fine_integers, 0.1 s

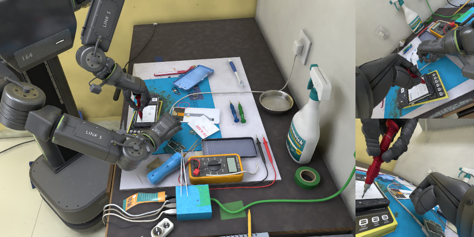R 553 128 39, -26 67 -69, 19 74 65, 0, tips 18 37 67, 15 38 104, 5 37 62, -8 33 56, -19 32 50. L 475 72 100, 4 1 -100, -66 -75 -3, 3, tips 13 -32 104, 20 -45 105, 5 -50 105, -9 -36 47, -18 -35 43. Camera 1048 -332 707, -51 51 -69, 73 68 -5
55287,12763,3874,-1163,-26248,-10256,0,1785,3687,6745,1477,3824,10389,519,3667,6232,-809,3334,5560,-1873,3247,5022,47455,7225,10030,-29207,10944,-604,299,1339,-3192,10393,1993,-4469,10534,527,-5033,10475,-885,-3584,4702,-1847,-3477,4302

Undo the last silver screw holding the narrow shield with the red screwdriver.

55289,12787,3847,-1167,-26256,-10236,0,1829,3711,6748,1427,4044,10479,521,3666,6222,-817,3351,5589,-1863,3258,5044,47238,7089,10073,-25115,18779,-775,0,1340,-4661,9806,1930,-4273,10467,456,-3827,9875,-852,-3554,4716,-1814,-3483,4313
